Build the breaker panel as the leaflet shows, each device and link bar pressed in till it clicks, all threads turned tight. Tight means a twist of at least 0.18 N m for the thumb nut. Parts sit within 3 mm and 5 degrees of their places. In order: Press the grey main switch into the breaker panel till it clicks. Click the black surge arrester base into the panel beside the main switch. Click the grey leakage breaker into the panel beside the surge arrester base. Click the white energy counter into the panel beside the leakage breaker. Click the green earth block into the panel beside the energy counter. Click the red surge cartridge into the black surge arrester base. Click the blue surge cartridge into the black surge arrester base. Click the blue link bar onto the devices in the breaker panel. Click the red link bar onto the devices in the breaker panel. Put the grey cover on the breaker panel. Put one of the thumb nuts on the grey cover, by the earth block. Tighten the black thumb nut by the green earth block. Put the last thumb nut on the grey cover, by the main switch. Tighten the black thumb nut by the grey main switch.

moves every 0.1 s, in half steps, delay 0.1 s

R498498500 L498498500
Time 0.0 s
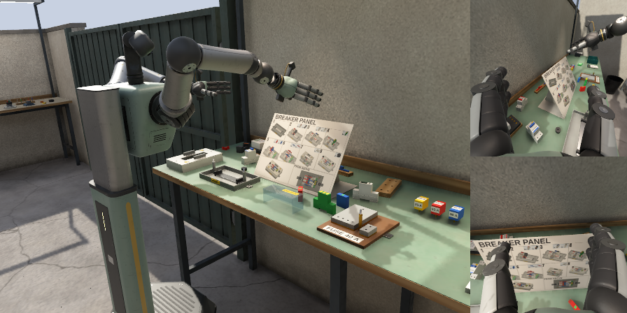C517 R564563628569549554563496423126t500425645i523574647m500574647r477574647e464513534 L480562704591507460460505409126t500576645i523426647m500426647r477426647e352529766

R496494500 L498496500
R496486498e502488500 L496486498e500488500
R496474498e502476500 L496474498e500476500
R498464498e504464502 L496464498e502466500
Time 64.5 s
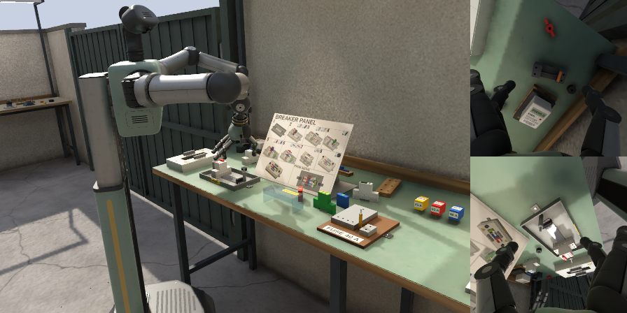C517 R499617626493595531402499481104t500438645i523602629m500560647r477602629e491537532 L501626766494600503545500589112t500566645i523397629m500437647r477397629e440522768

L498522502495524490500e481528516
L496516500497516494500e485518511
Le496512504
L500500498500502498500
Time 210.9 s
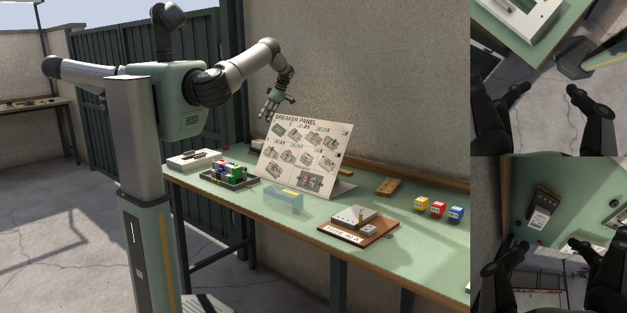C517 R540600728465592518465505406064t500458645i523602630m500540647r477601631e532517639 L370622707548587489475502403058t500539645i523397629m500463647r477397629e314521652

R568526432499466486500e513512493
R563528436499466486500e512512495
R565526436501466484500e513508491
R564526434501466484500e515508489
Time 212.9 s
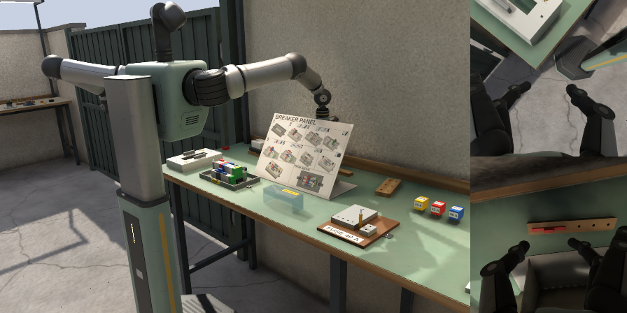C517 R594630678500600500558500419064t500458645i523602630m500540647r477601631e554532619 L370622707548587489475502403058t500539645i523397629m500463647r477397629e314521652

hold
R498520498t500503500m500496500r500502498
R498542498t500507500m500493500e501540508
R498550498500502500500t500510500m500490500e499550510
R500548496t500508500m500493500e497548508
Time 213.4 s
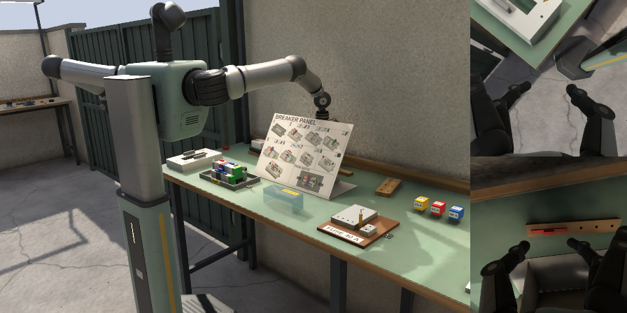C517 R593635678500600500558500419059t500460645i523602630m500537647r477601631e554536619 L370622707548587489475502403058t500539645i523397629m500463647r477397629e314520652

R498540496t500509499i500499501m500486497r500501499
R500530496t500501500i500500499m500499500r500502498
R498516498t500502500m500498500
R500506498t500504500m500498501
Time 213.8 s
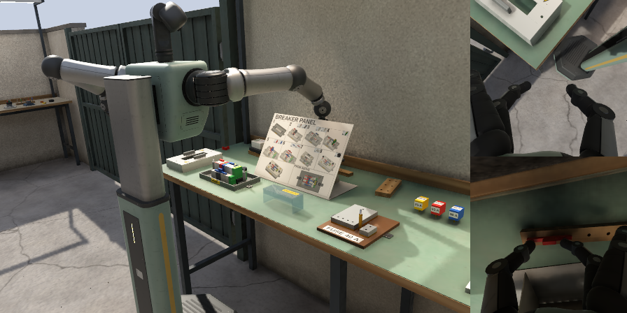C517 R593644678500600500558500418039t500469644i523602630m500526645r477600632e554544621 L370622707548587489475502403058t500539645i523397629m500463647r477397629e314521652

R500504496t500508501m500493501
R500504496t500511500m500489500
Rt500511500m500489500
Rt500506499m500491498
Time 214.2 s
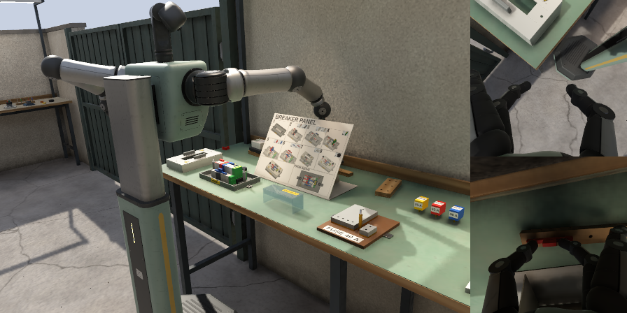C517 R593644678500600500558500418031t500474645i523598633m500523647r477600632e553544621 L369622707548587489475502403058t500539645i523397629m500463647r477397629e314521652

Rt500517493i500502499m500473487r500500499
Rt500527486i500499501m500458473r500497502
Rt500530483i500495504m500455468r500494504
Rt500531483i500493505m500454468r500495504
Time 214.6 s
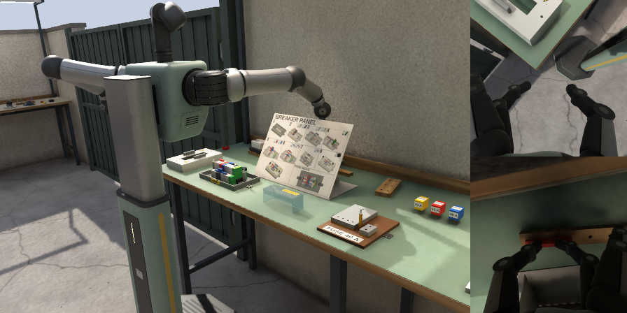C517 R594645678500600500558500418018t500481643i523599633m500517645r477597634e553544621 L370622707548587489475502403058t500539645i523397629m500463647r477397629e314521652

R498498496t500530484i500493505m500455469r500497502
R498482496i500495504r500499501
R500460496i500494504r500499501
R500434498i500494504r500498501
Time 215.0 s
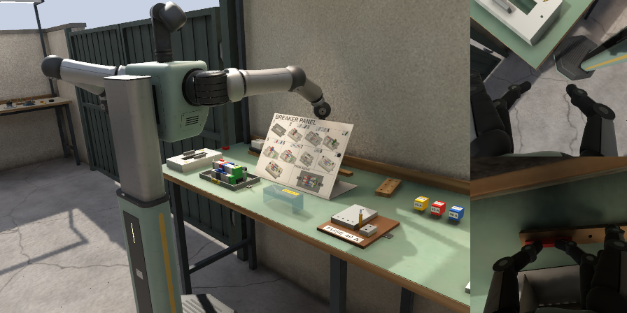C517 R593644678500600500558500418017t500482643i523591638m500516645r477590639e554544621 L370622707548587489475502403058t500539645i523397629m500463647r477397629e314521652

R498420498i500497502r500498501
R500418496i500498501
R502426496
R502448496
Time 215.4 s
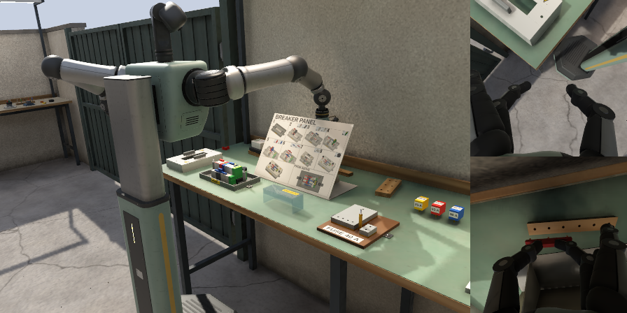C517 R593628678500600500558500418017t500482643i523587641m500516645r477585643e555534618 L370622707548587489475502403058t500539645i523397629m500463647r477397629e314521652

R502468496500498500500i500498501
R500484496
hold
Ri500497501
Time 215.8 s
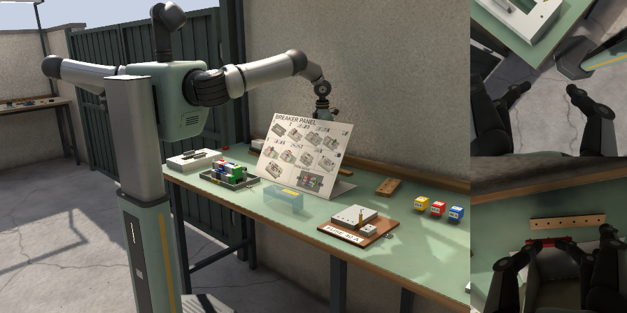C517 R594620678500600500558500419017t500482643i523585642m500516645r477584643e555529617 L370622707548587489475502403058t500539645i523397629m500463647r477397629e314521652

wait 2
Ri500496502
R500494496 L500494498
R500484496e498490504 L500484498e500486502
R500468498e498474504 L500468496e500470502
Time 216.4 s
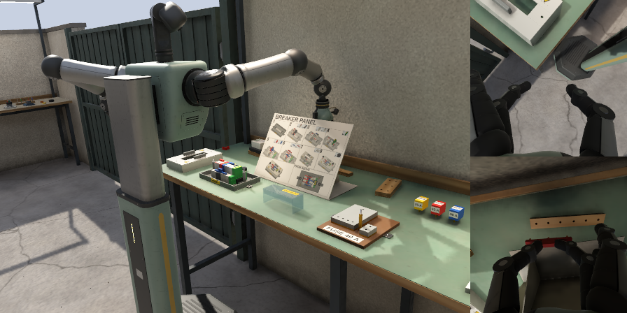C517 R594619678500600500558500419017t500482643i523579645m500516645r477584643e554529617 L370621707548587489475502403058t500539645i523397629m500463647r477397629e314520652

R500454498e498462504 L500454496e500458500
R500448496e498456502 L500448496e500454500
R500452496e498456502 L500452496e500456502
R500454498e498458504 L500454498e500458502
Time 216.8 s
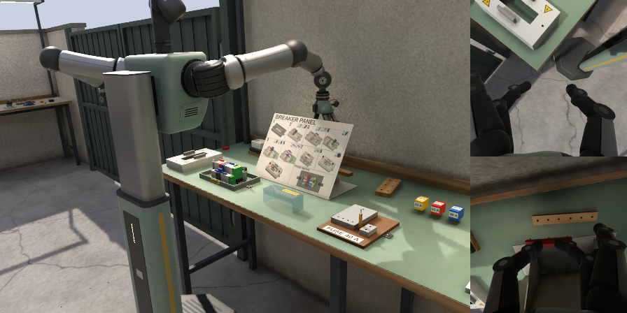C517 R594610678500600500558500419017t500482643i523578645m500516645r477584643e554521617 L370611707548587489475502403058t500539645i523397629m500463647r477397629e314512651

R498460498e498462504 L500460498e500462504
R500462498e498464504 L500462498e498464504
R500460496e498462504 L500458496e498460502
R500456496e498458502 L500456496e500456502
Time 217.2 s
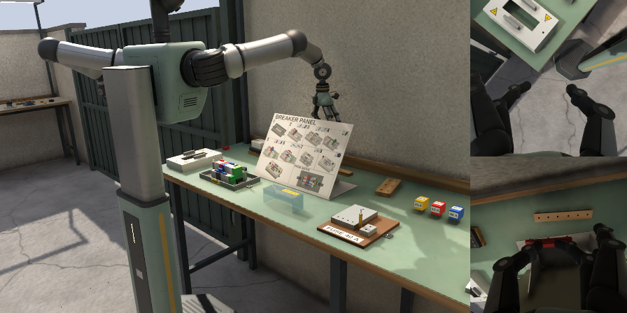C517 R594601678500600500558500419017t500482643i523578645m500516645r477584643e554512617 L370602707548587489474502403058t500539645i523397629m500463647r477397629e314503652

R500464496e498464502 L500464496e499462506
R500476496e500476504 L500478496e497474508
L500492498
hold
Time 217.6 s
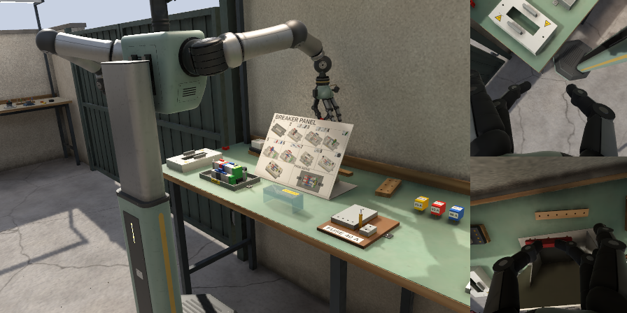C517 R594595678500600500558500419017t500482643i523578645m500516645r477584643e555504617 L370596707548587489475502403058t500539645i523397629m500463647r477397629e314495652

hold
hold
hold
R482480500502510502500
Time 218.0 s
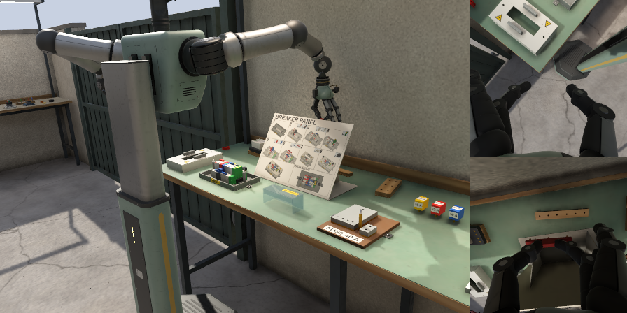C517 R594595678500600500558500419017t500482643i523578645m500516645r477584643e555504617 L370596707548587489475502403058t500539645i523397629m500463647r477397629e314495652

R464462505504520504500
R449444511504528504500e504462476
R439436513507534505500e500450476
R435430514507536505500e498448474
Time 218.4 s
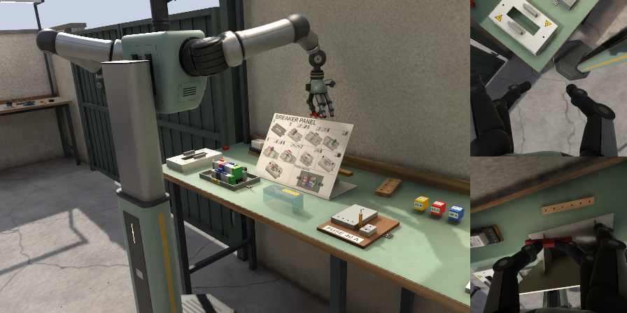C517 R585586681498600503544504410017t500482643i523578645m500516645r477584643e556499613 L370596707548587489475502403058t500539645i523397629m500463647r477397629e314495652

R433432514507536507500e498458476
R435432514507536507500e494456478
R437432514507538507500e492458481
R437430514507538505500e488454483
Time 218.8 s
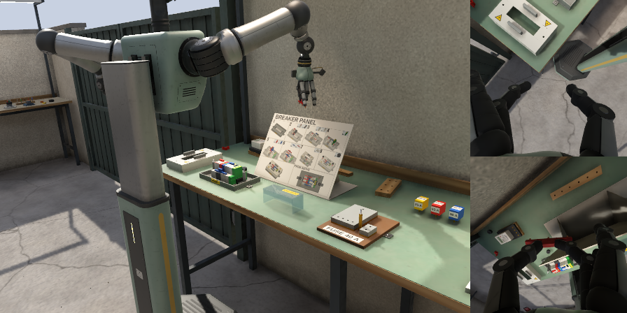C517 R571571684495599509518510402017t500482643i523578645m500516645r477584643e555488607 L370596707548587489475502403058t500539645i523397629m500463647r477397629e314495652

R435432514507536505500e487456485
R435434514507536507500e483456485
R433436512507536507500e485464487
R432456504505536506500e495482488
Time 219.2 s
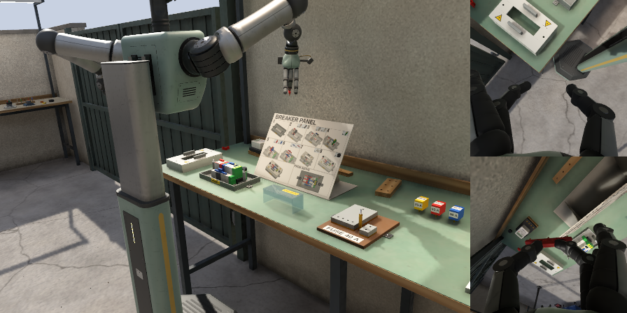C517 R557557688494599516490515402017t500482643i523578645m500516645r477584643e553478603 L370596707548587489475502403058t500539645i523397629m500463647r477397629e314495652

R429482496502538504500e503496488
R428514484500538502500
R428536476500538502500
R425548472498538502500
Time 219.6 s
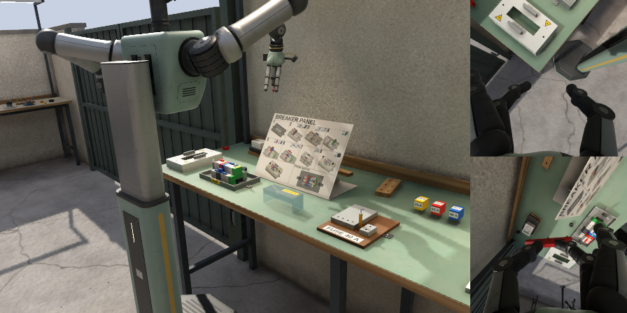C517 R543554687496598518466516407017t500482643i523578645m500516645r477584643e553477600 L370596707548587489475502403058t500539645i523397629m500463647r477397629e314495652

R425550470498536502500
R423552471498538500500
R423552471498538500500e494512529
R423550471498538502500e483494534
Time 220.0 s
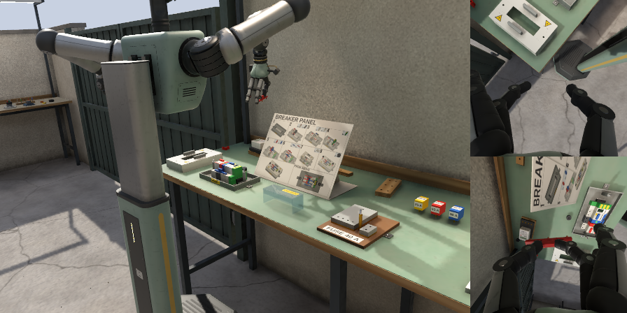C517 R527566682501598518441515420017t500482643i523578645m500516645r477584643e555482602 L370596707548587489475502403058t500539645i523397629m500463647r477397629e314495652

R423552469496538502500e480496542
R423552469496538502500e480510550
R425552470498538500500
R427550472498538500500
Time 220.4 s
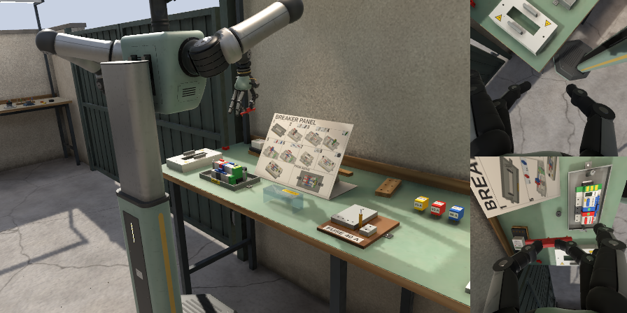C517 R508579675505599514419512443017t500482643i523578645m500516645r477584643e551482611 L370596707548587489475502403058t500539645i523397629m500463647r477397629e314495652

R425552470498538502500
R423552471498538502500e460524570
R425548472498536500500e448504569
R427548472498536500500e440508570
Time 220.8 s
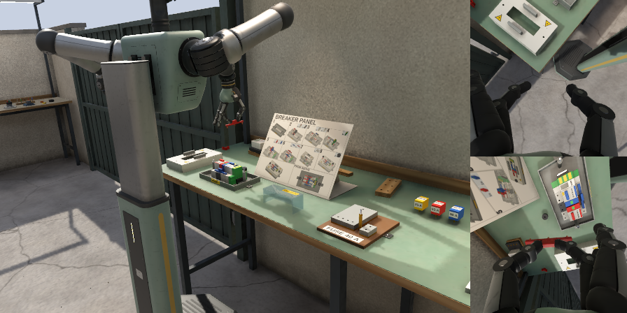C517 R491591669508599510406511467017t500482643i523578645m500516645r477584643e544488625 L370596707548587489475502403058t500539645i523397629m500463647r477397629e314495652

R431550472498538502500e447526563
R444548477498538502500
R464542483498538502500
R489534491498538504500
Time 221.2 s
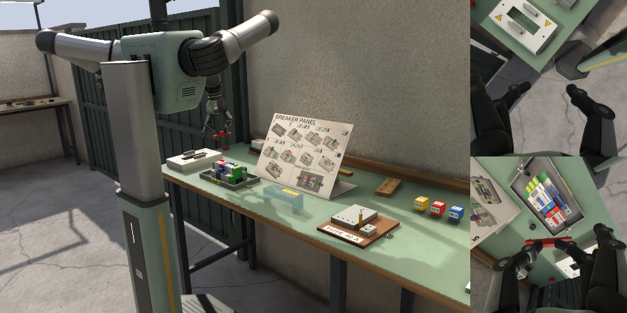C517 R479600664510599507401510491017t500482643i523578645m500516645r477584643e532492639 L369596707548587489475502403058t500539645i523397629m500463647r477397629e314495652

R506530497501538506500
R514528501501538506500
R514528501500536504500
R514528501500536504500
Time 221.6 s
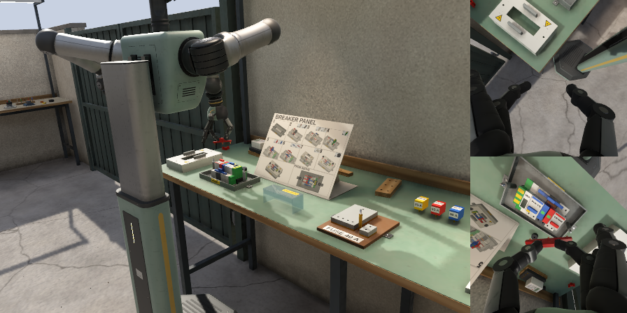C517 R479608664507600503403507523017t500482643i523578645m500516645r477584643e533500641 L370596707548587489474502403058t500539645i523397629m500463647r477397629e314495652

R514528501498536504500
R514526501498538504500
R514526501500538504500
R514528501500536504500e515526491
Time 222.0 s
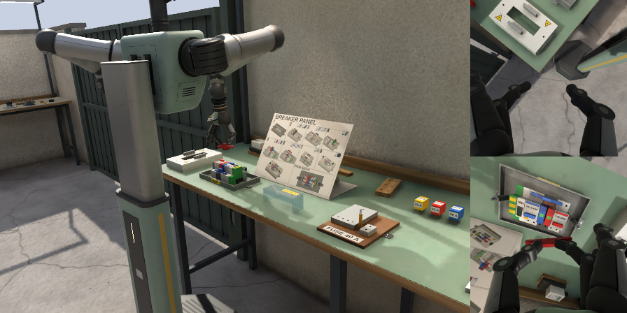C517 R482614665505600500413504549017t500482643i523578645m500516645r477584643e537506639 L370596707548587489475502403058t500539645i523397629m500463647r477397629e314495652

R516528501500536504500e513522491
R514526501500536504500
R512524501500532504500
R510518499500524504500
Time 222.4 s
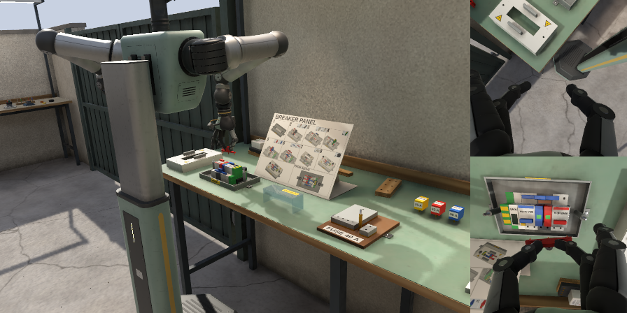C517 R485620666502600499427502568017t500482643i523578645m500516645r477584643e540512637 L370596707548587489475502403058t500539645i523397629m500463647r477397629e314495652

R508510499500516502500
R502504498500508500500
hold
hold
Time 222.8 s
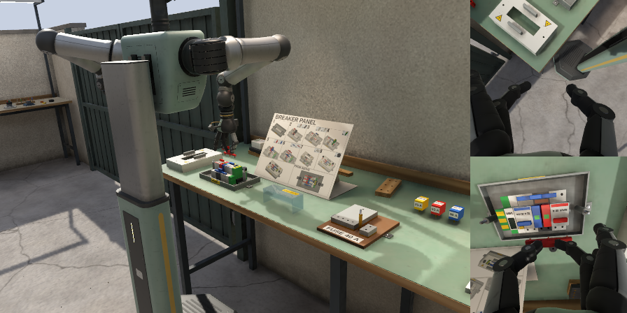C517 R486623666500600499437501578017t500482643i523578645m500516645r477584643e542515635 L370596707548587489475502403058t500539645i523397629m500463647r477397629e314495652

hold
hold
R502524496502498502500
R501548494
R501550494500498502500
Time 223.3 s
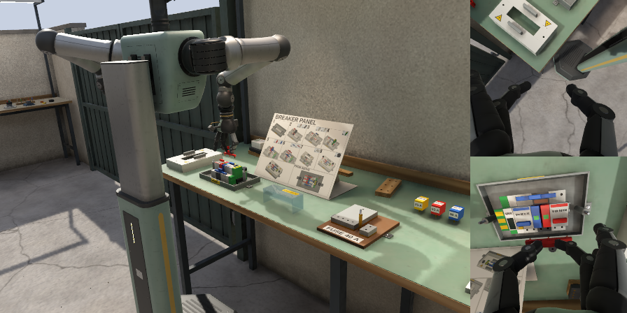C517 R486625666500600499436501577017t500482643i523578645m500516645r477584643e542517635 L370596707548587489475502403058t500539645i523397629m500463647r477397629e314495652

R502538496
R498522496
hold
R500500496
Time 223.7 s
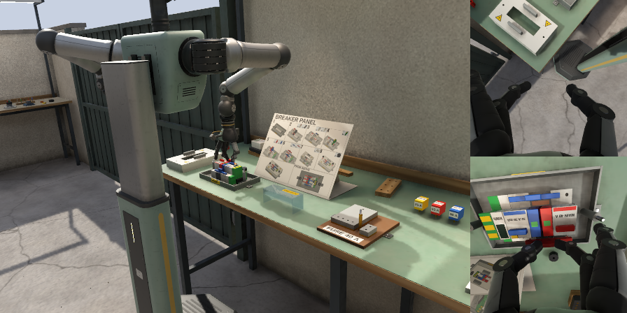C517 R486634666499600499436500577017t500482643i523578645m500516645r477584643e542523635 L370596707548587489475502403058t500539645i523397629m500463647r477397629e314495652

hold
hold
hold
R502504498
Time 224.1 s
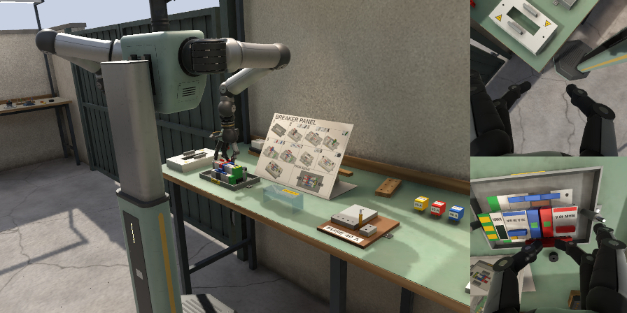C517 R486634666499600499436500577017t500482643i523578645m500516645r477584643e542523635 L370596707548587489475502403058t500539645i523397629m500463647r477397629e314495652

R502510498
R502514496e498504502
R500512498
R500506498
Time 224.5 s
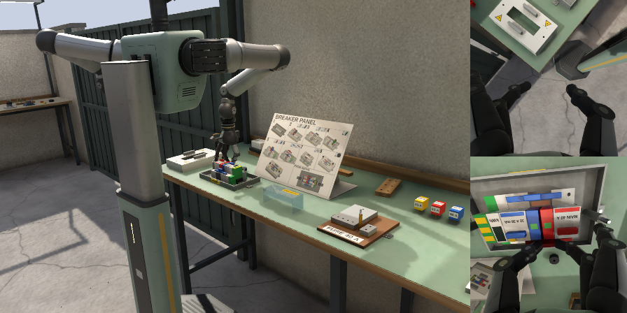C517 R487636666499600499436500577017t500482643i523578645m500516645r477584643e541524635 L370596707548587489475502403058t500539645i523397629m500463647r477397629e314495652

hold
hold
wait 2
R500504496
R500510496
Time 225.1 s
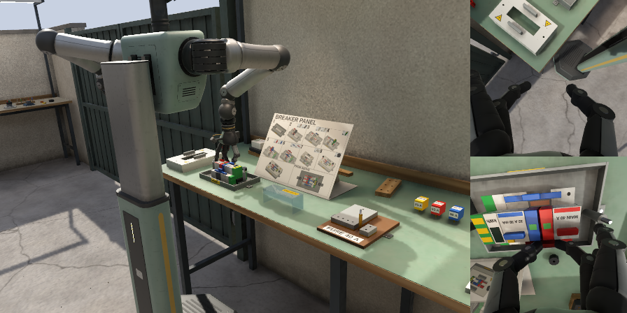C517 R487637666499600499436500577017t500482643i523578645m500516645r477584643e541525635 L370596707548587489475502403058t500539645i523397629m500463647r477397629e314495652

R500512496
R500512496
R500514496
R500518496
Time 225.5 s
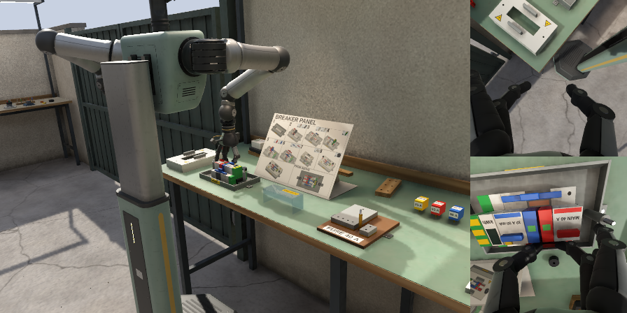C517 R487639666499600500436500577017t500482643i523578645m500516645r477584643e541526635 L370596707548587489475502403058t500539645i523397629m500463647r477397629e314495652

hold
hold
R500510496
R500504496
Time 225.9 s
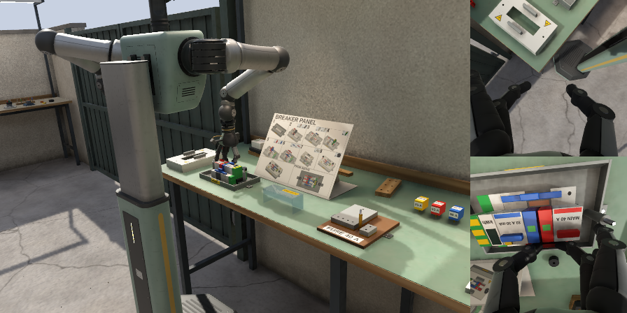C517 R487639666499600500436500577017t500482643i523578645m500516645r477584643e541526636 L369596707548587489475502403058t500539645i523397629m500463647r477397629e314495652

R500498496
R500492498
hold
hold
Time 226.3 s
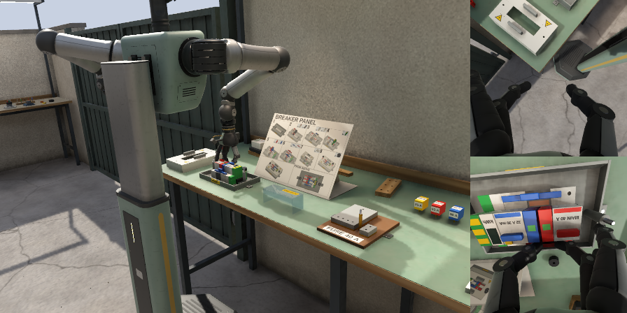C517 R487638666499600499436500577017t500482643i523578645m500516645r477584643e541526635 L370596707548587489475502403058t500539645i523397629m500463647r477397629e314495652

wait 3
R500496498t500516493m500474488r500502499
R500498498500502500500t500501500m500499500r500501500
Rt500499500m500501500
R502496498500498500500
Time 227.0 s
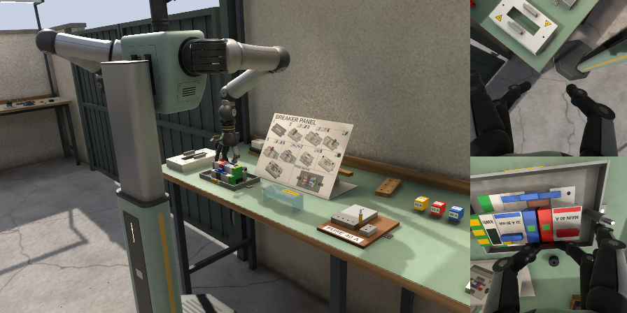C517 R487638666499600499437500577020t500480644i523578645m500517646r477584643e541526635 L370596707548587489475502403058t500539645i523397629m500463647r477397629e314495652

R502496498t500500499
R500496498t500499500i500502499m500500499
R500496496t500495500i500506497m500506500r500504498
Rt500492501i500514492m500509501r500511493
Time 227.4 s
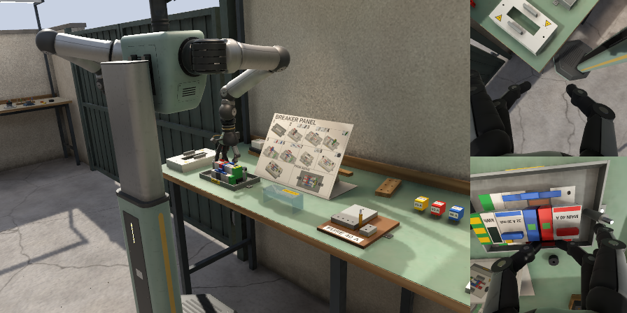C517 R487638666499600499436500577023t500479643i523579645m500519645r477585643e541526635 L370596707548587489475502403058t500539645i523397629m500463647r477397629e314495652

Rt500492501i500514492m500508501r500513491
Rt500496501i500515490m500504501r500508494
R500494498i500513491
R500472498r500506495
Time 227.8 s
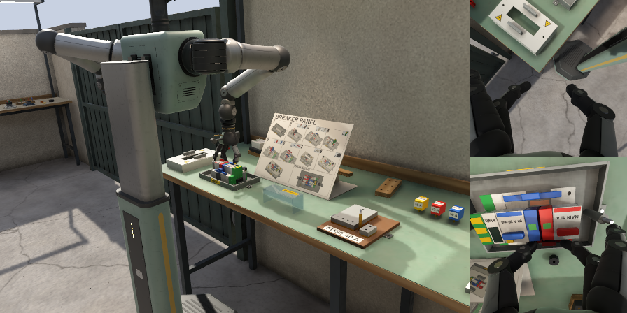C517 R487637666499600499436500577037t500472644i523594636m500527646r477596635e541526635 L370596707548587489475502403058t500539645i523397629m500463647r477397629e314495652

R504448496i500506495r500507494e510458495
R523432482
R543430464i500502498
R562448448
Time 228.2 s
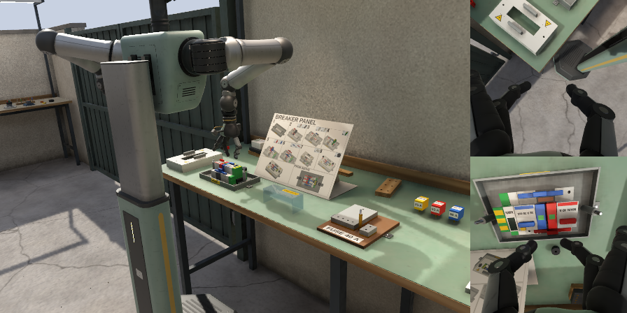C517 R489628665499600499435500576038t500472645i523601630m500527647r477601631e544518633 L370596707548587489475502403058t500539645i523397629m500463647r477397629e314495652

R577468437
R580482433e553472413
R579484435e546472410
R575482439e540476408
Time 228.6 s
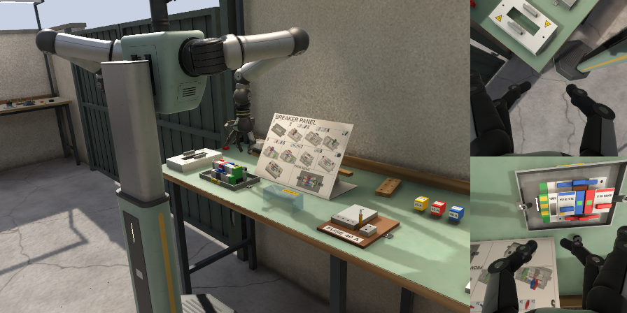C517 R504620653499600500436500576038t500472645i523602629m500527647r477601631e556510616 L370596707548587489475502403058t500539645i523397629m500463647r477397629e314495652

R569484444e534480409
R552490455
R535494469
R517496484
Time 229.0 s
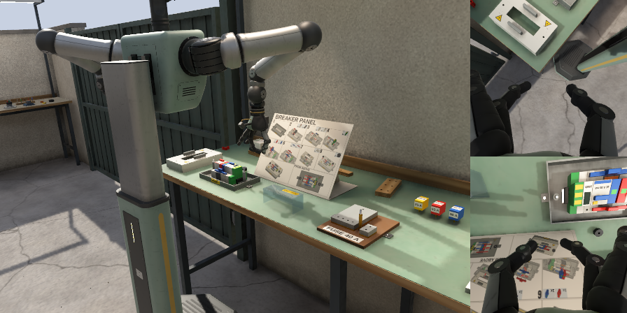C517 R520617641499600500436499576038t500472645i523603629m500527647r477601631e563506597 L370596707548587489475502403058t500539645i523397629m500463647r477397629e314495653

hold
R500498498
hold
B500499500
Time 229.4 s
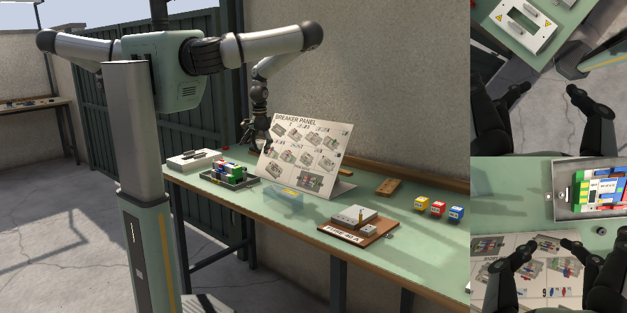C517 R521616640499600499435500576038t500472645i523603629m500527647r477601631e564506594 L370596707548587489474502403058t500539645i523397629m500463647r477397629e314495653

B500490500
B499475500
B498461500
B497454500
